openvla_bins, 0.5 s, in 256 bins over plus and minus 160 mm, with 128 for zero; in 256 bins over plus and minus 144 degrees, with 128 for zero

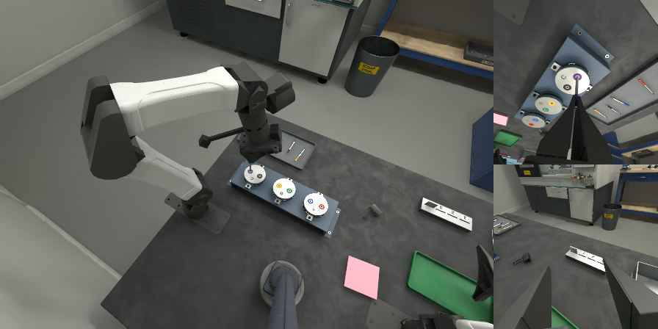R 542 179 489, -5 -65 76, 99 -15 -6, 75. L 10 -13 633, 25 56 79, 8 -83 56, 4. Camera 633, 0 -56 -83

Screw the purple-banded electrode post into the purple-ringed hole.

128 128 128 128 128 128 255 128 128 128 128 159 173 2
